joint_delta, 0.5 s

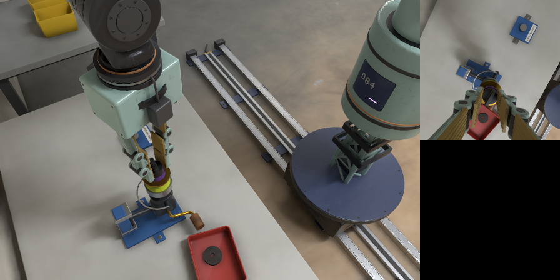R joints -4 40 94 0 46 -106, 849 63 1020, 0 0 -100, -94 -35 0, 30. Torso joints 158. Camera 924 438 1582, -28 -53 -80, -88 47 0

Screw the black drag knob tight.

R500500501500499983470
